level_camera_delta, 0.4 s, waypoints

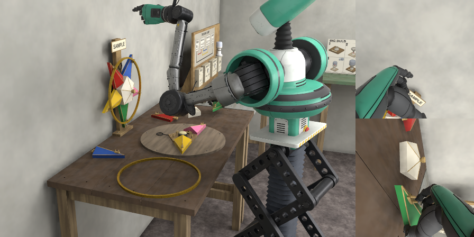R 229 669 2174, 25 76 60, -92 0 38, 35, tips 15 11 124, 15 80 125, 7 44 64, -10 41 57, -21 40 52. L -119 110 1662, -19 13 97, 98 10 17, 72, tips 15 12 123, 15 -106 124, 6 -44 74, -10 -40 66, -21 -39 60. Base. Camera 720, 0 33 95, 100 0 0

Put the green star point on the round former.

R483455425500468500485t500513499i501488499m500501498r500501499l500500500 L500500500500500500499t500500500i500500500m500500500r500500500l500500500 B500500500
